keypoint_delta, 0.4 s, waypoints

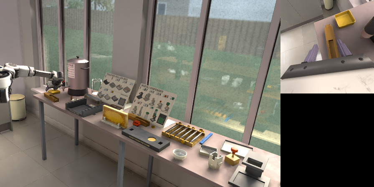R -720 636 1870, -53 67 51, 70 1 72, 63. Base. Camera 733, 2 31 95, 100 -8 0

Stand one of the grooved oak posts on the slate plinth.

R491537523496495507497493506
